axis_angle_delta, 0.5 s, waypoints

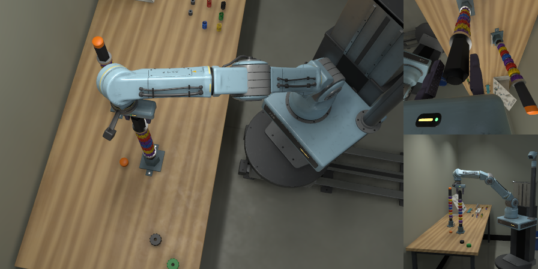R 644 -204 1125, 1 0 -100, 69 -72 1, 47. Base. Camera 760 268 2211, -21 -27 -94, -80 60 1

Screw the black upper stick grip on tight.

position: 0.5 2.1 0.0; rotation: -0.01 0.00 1.00 59.0
base: 0.0 0.0 0.0
